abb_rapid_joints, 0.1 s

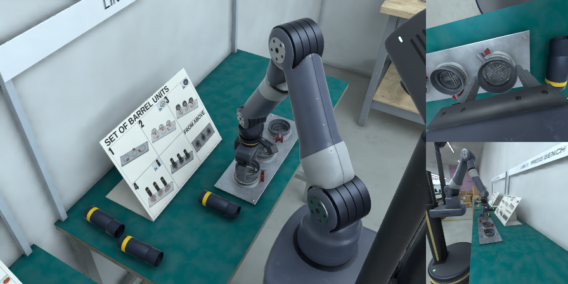R joints 31 42 107 0 30 -36, 376 -192 62, 0 0 -100, -8 100 0, 81. Torso joints 544. Base. Camera -5 666 1069, 37 -62 -69, -86 -50 -1
MoveAbsJ [31.3,42.0,107.2,-0.2,30.5,-35.8], vmax, fine, tool0;
g_MoveTo 81.1;
Set_torso [543.7];
Set_base [0.0,0.0,0.0];

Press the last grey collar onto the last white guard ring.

MoveAbsJ [31.2,42.0,107.2,-0.2,30.5,-35.8], vmax, fine, tool0;
g_MoveTo 70.0;
Set_base [0.0,0.2,0.0];
